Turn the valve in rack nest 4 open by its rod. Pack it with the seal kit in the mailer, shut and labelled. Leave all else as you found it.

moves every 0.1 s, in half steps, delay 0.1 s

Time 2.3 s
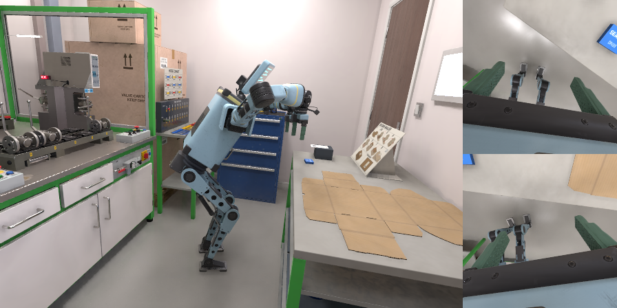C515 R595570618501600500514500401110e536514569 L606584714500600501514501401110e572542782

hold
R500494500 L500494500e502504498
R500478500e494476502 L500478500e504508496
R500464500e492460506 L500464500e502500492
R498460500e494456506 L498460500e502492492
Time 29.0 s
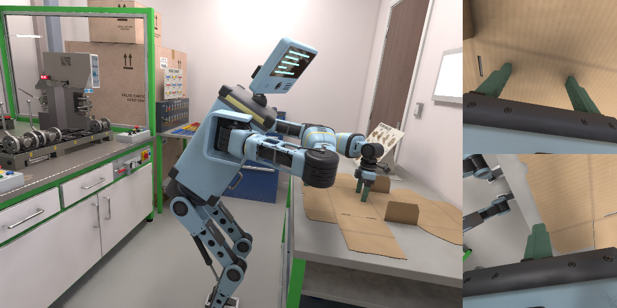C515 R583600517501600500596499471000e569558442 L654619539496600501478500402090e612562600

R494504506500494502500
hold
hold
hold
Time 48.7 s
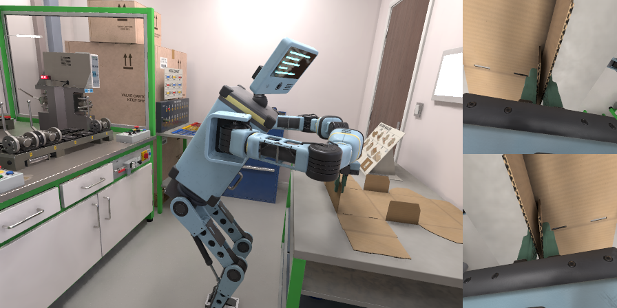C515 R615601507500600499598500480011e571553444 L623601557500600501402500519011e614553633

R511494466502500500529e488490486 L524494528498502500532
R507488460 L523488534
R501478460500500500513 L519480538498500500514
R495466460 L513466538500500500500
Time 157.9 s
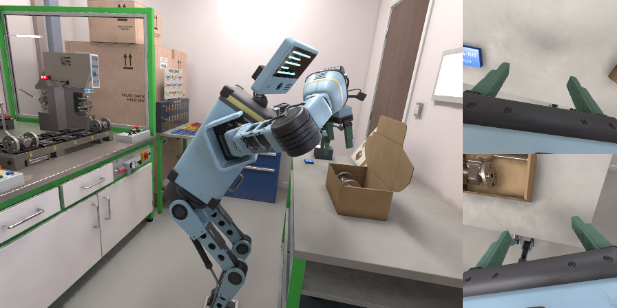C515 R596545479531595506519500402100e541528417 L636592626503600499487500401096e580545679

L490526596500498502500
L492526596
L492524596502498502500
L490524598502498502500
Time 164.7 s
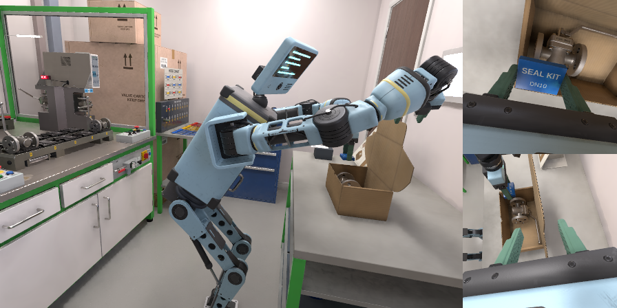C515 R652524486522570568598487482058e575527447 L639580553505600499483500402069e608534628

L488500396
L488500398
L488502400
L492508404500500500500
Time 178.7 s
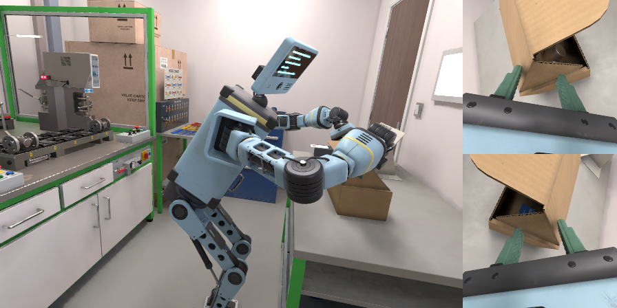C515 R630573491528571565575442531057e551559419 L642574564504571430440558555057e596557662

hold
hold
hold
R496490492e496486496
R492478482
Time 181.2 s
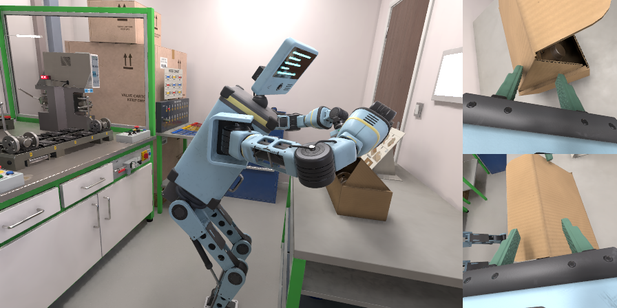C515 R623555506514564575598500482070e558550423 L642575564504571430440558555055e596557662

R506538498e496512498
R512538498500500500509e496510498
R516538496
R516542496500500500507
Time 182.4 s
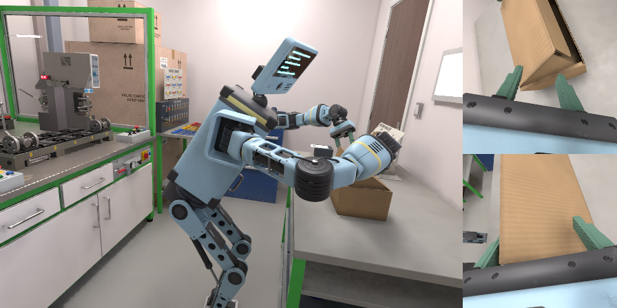C515 R632578504513564576598501483104e559560425 L642570569504571430440558556055e594556665

R490528502 L519484542492500472500
R482528504 L525492540491500466494
R470530507 L527494540491500464500
R466530507498500508491 L525494540491500464495
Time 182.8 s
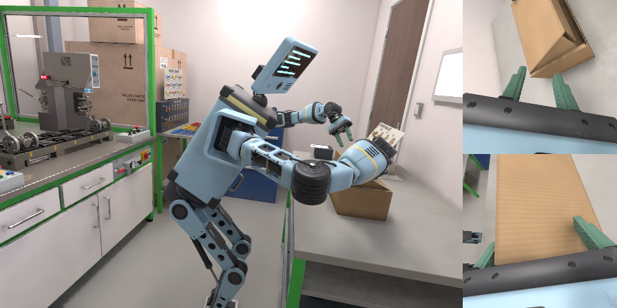C515 R630582505516563576598497482105e557562424 L645567578517565426453571552044e587555673

R466532507 L525492540491498464500
R468532505500500510485e486502490 L523494536491498466496
R474524504 L516496524494500476500
R478518504500500504489 L508498514496500486500
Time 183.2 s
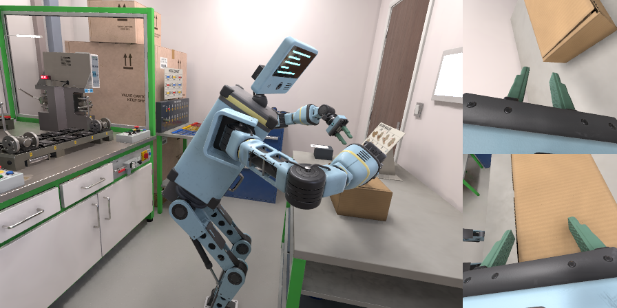C515 R624587506515564575598499482084e552564421 L650565586534554423473584547035e579558680

R486516502 L504496506
R490518500
R494518500
R496518500498498506497
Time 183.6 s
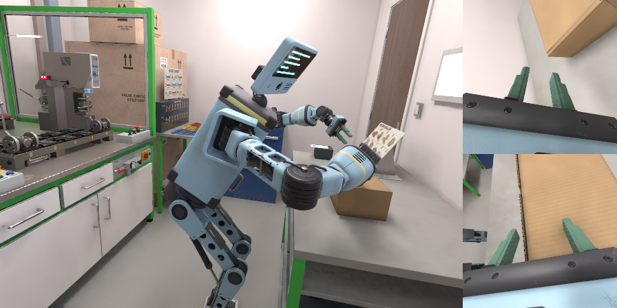C515 R621588507516563576598498482073e550564419 L651564588537550422479587545035e577559681

hold
R498516500
hold
R498506500
R498490500
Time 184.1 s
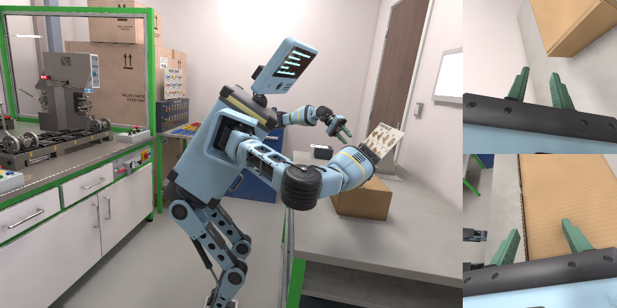C515 R620588506515563576598497482070e550564419 L651564588537550422479586546035e577559681

R508472498496504506500
R522452492494510504500
R538450481490518504479 L500500502
R558450473486526506500
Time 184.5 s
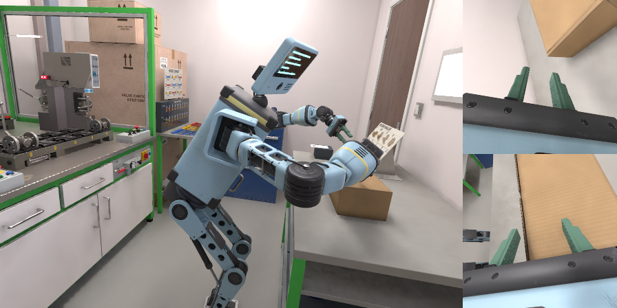C515 R622583506516566574598500479070e552561420 L652564588537550422479586546035e577559681

R567452467482528506460e536450521
R569452465482530506473e532446521
R559458469484528506461
R546468477488522504500
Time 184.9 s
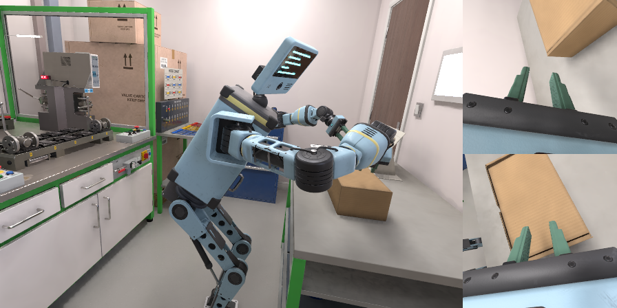C515 R636572499527574561591501460026e559552424 L652565588537550422479586546035e577559681

R530482485492514502500
R514492492
hold
hold
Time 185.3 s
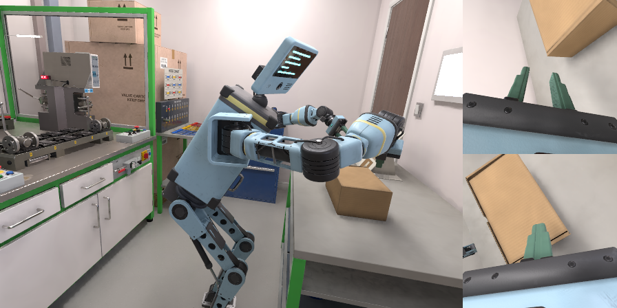C515 R643567496531579553586500450000e563547427 L652565588537550422479586546035e577559681

hold
B495500500
B483500500
L496498500 B468500500
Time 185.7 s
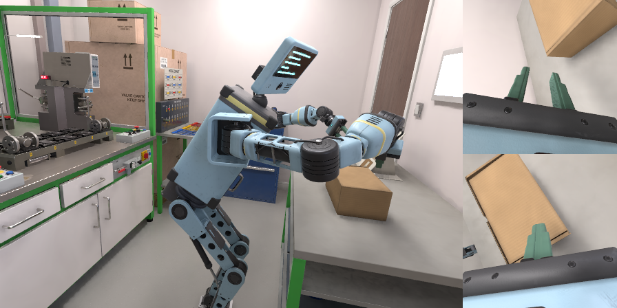C515 R642568496531579553586500450000e562547427 L651565588537551422478586546035e576559681

R490494502 B458500500
B458501500
B470501500
B486500500
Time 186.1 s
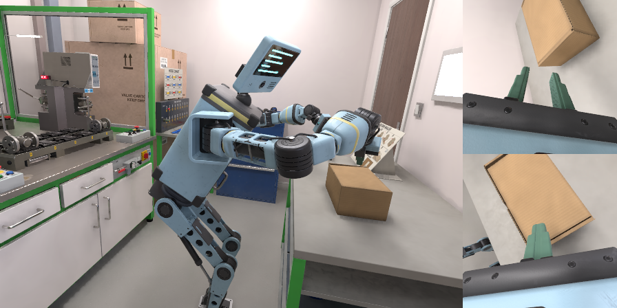C515 R624567499532579553586499450000e546547430 L633564591537550422479587546035e561559684

hold
hold
hold
hold
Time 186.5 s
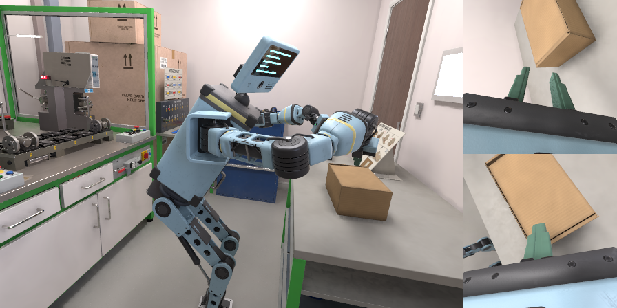C515 R624568499531579553586500450000e543547430 L633565591537550422478586546035e557559685

hold
hold
hold
L500502514500498500500
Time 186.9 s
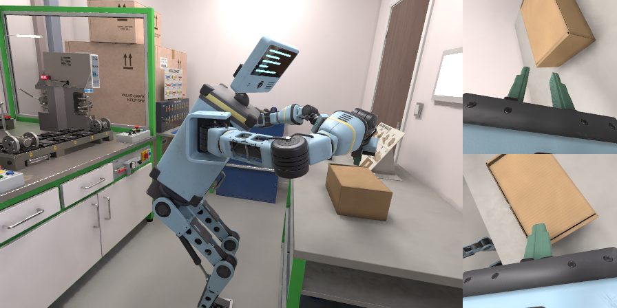C515 R623567499531579553586500450000e543547431 L632565591537550422479586546035e557559685

L501502532500494500500
L503504558500488500500
L505506578500484500500
L508508592500482500500
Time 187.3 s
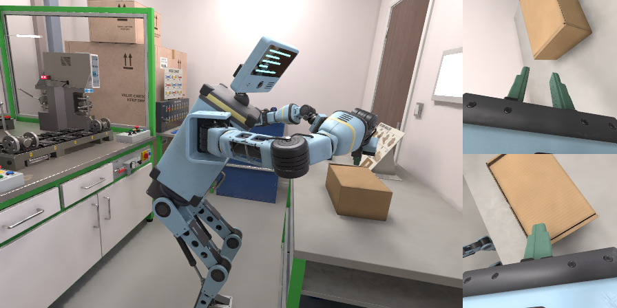C515 R623567499531579553586500450000e543547431 L633565601542551424476586544035e553558688

L508508598500482500500
L506508600500482500500
L506508602500480500500
L506508600500480500500
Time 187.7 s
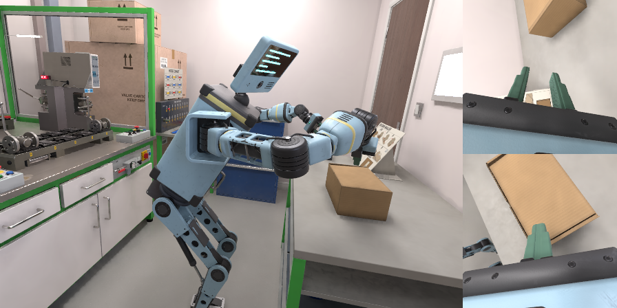C515 R623567499531579553586500450000e543547430 L634567622552550431470586540035e540555695

L508508602500480500500
L508508600500480500500
L506508602500480500500
L506510602500480500500
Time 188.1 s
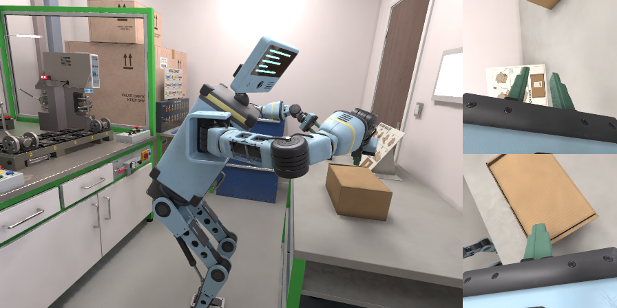C515 R623567499531579553586500450000e543547430 L635569644562550439464587535035e529550698

L506508602500480500500
L506510602500480500500
L506508600500480500500e478496504
L506508602500480500500
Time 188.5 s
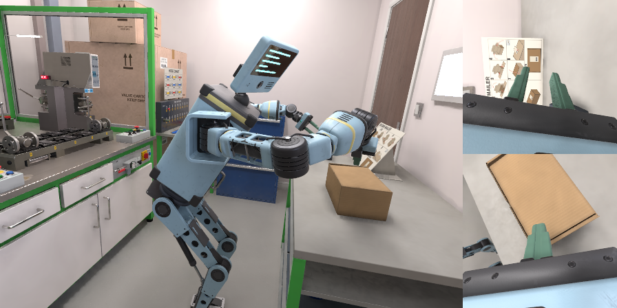C515 R623567499531579553586500450000e543547430 L636571666570550449459587529035e521546700

L506508602500480500500
L506510602502480500500
L504510602502480500500
L504510602500480500500
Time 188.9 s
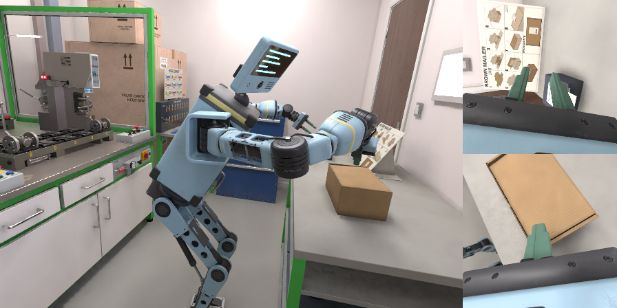C515 R623567499531579553586500450000e543547431 L637572688577550460456587523035e519545700

L504512598500480500500
L501526582500480500500
L495540566500480500500
L491556546500480500500
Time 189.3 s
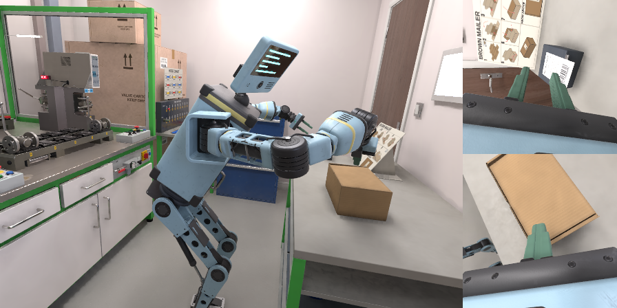C515 R623567499531579553586500450000e543547431 L638577707582550471453587516035e519546700

L486564524500482500500
L488558510500488500500
L492540504502492500500
L496520502
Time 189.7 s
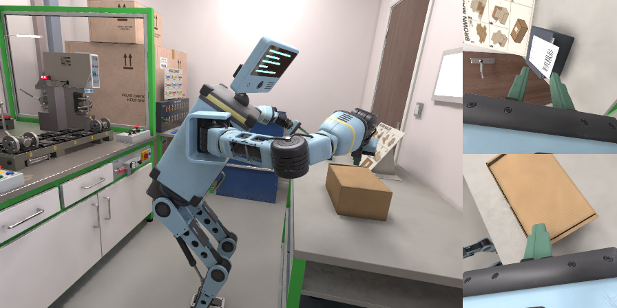C515 R623567499531579553586500450000e543547431 L635589712584550480451587511035e517546700

hold
hold
L500500500
L502502500
L506508498
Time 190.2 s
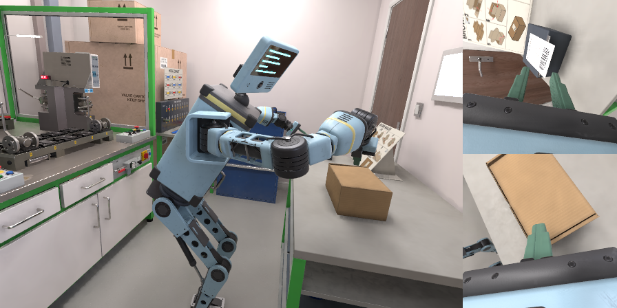C515 R623567499531579553586500450000e543547431 L635591713585550482451587511035e516546700

L512518496
L520532494
L528540492
L532536491
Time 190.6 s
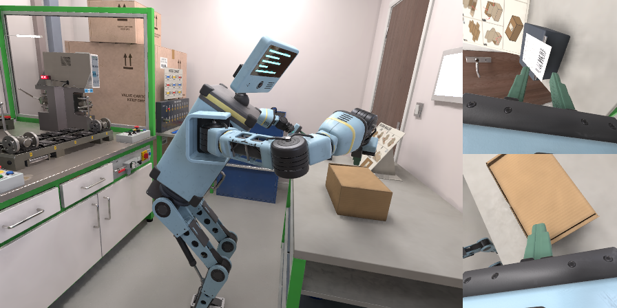C515 R623567499531579553586500450000e543547431 L638596712585550482451587511035e519547700

L530526493
L528514494
L526506494
L520504496
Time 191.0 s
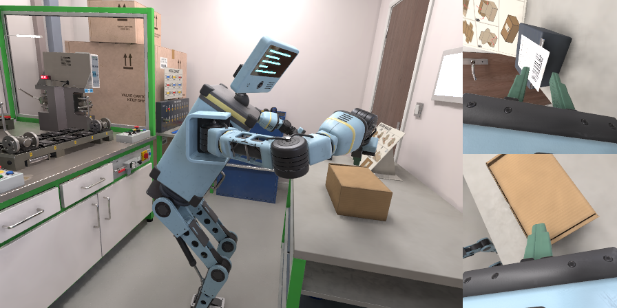C515 R623567499531579553586500450000e543547431 L644600710585550482451587511035e526552699

L514502498
L506500500
L502500498
hold
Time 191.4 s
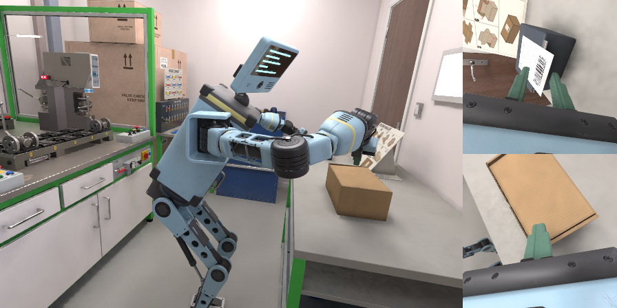C515 R623567499531579553586500450000e543547431 L647601710585550482451587511035e529553698

L500500500500500500465
hold
hold
hold
hold
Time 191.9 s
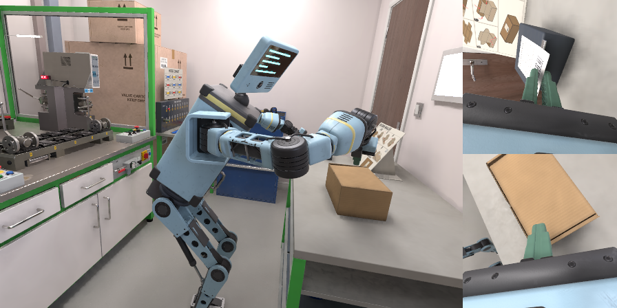C515 R623567499531579553586500450000e543547431 L646601710585550482451586511003e528553699

hold
hold
hold
L500516500
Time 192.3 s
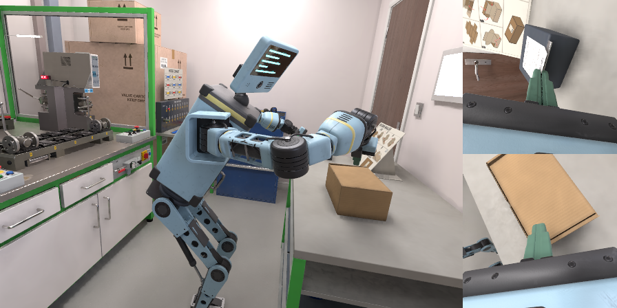C515 R623567499531579553586500450000e543547431 L647599710586548482453588511000e528553699

L500512500
L496502500
L492486500
L486464502
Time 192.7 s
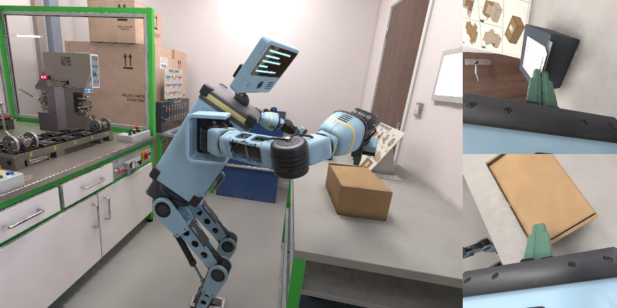C515 R623567499531579553586500450000e543547430 L647598710585549482452587511000e528553699

L480442504
L486428502
L492420502498500502500
L498420494
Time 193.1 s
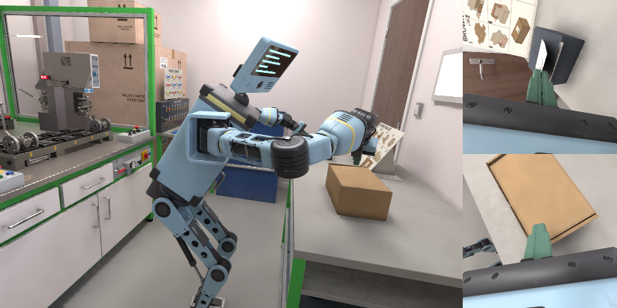C515 R623567499531579553586500450000e543547431 L644587710585550482451587511000e524549700

L498426482
L499444456
L501466428
L500484408
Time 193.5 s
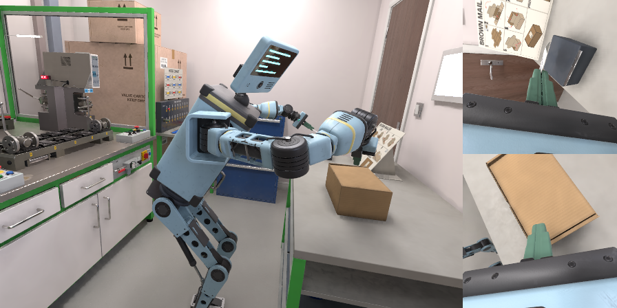C515 R623567499531579553586500450000e543547431 L643572706584550482451586510000e521547700

L500492400
L500494394500498500500
L500494394
L500494394
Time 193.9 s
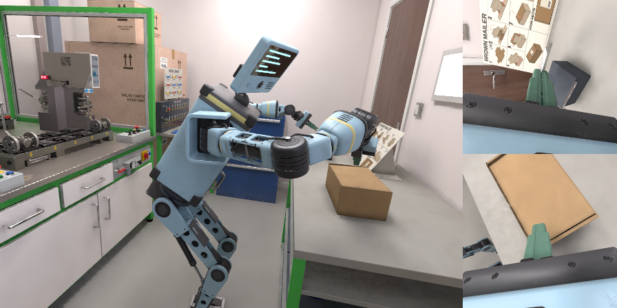C515 R623567499531579553586500450000e543547431 L643569685585550483451586510000e520545700

L500494394
L500494396
L500496396
L500494394
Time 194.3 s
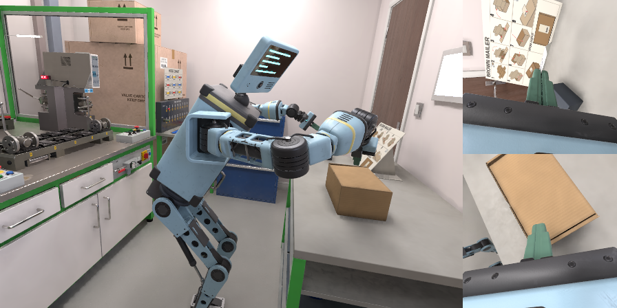C515 R623567499531579553586500450000e543547431 L643568662585550483451586510000e525548699

L498494394500498500500e560526483
L498494394e564524479
L500494396e573524469
L500496396e577528463
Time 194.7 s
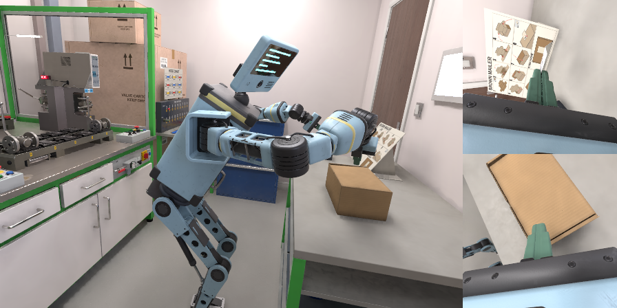C515 R623567499531579553586500450000e543547431 L643566639585550483451587510000e538553696

L500494394e579526457
L498494394500498500500
L498494394
L500494396
